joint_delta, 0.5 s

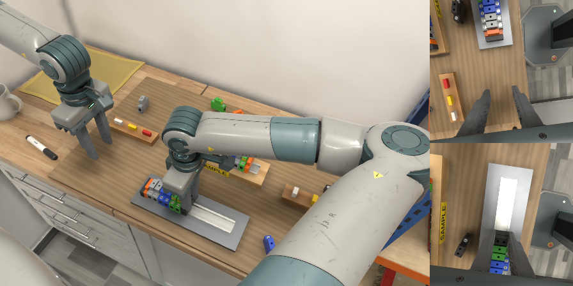R joints 93 22 -101 128 -94 80 12, 427 -42 75, 1 0 -100, -100 -7 -1, 25. L joints 107 48 -106 140 -85 80 3, 408 210 142, 0 0 -100, -100 -7 0, 44. Torso joints 731. Base. Camera 120 -258 748, 57 29 -77, 49 -87 4

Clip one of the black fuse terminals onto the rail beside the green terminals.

R490499494494491498496475 L500500500496502500496500 T499 B500500500
